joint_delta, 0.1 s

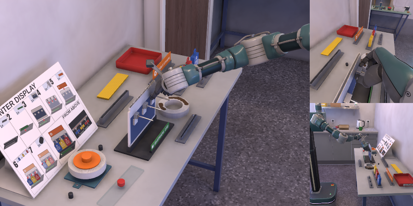R joints 57 21 -75 76 11 -99 151, 668 -138 936, 56 -3 -83, 2 -100 5, 14, tips 15 27 124, 16 67 125, 7 44 70, -10 41 65, -21 39 59. Torso joints 801. Base. Camera 49 1245 1893, 34 -76 -55, -91 -41 0

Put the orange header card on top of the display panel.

R500501501503500499499499t500500500m500500502r500499501l500500501 B500500500
